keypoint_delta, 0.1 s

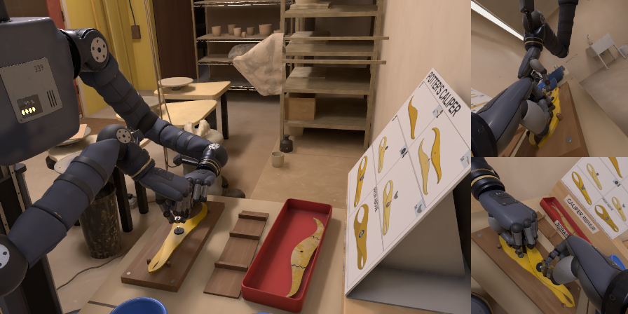R -149 479 755, 0 100 0, 100 0 0, 2, tips 16 34 124, 16 58 125, 7 45 62, -10 43 56, -22 42 50. L -145 512 820, -19 72 -67, 19 70 69, 0, tips 21 -44 80, 17 -48 124, 6 -43 75, -10 -40 67, -22 -39 60. Camera 1340, -2 40 91, 100 4 0

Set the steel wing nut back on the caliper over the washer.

R501502499504499501495499501t501510497i501491497r500499500l501500500 L500505499499500501499500501t500500501i500499500m500500500r500500501l500500500
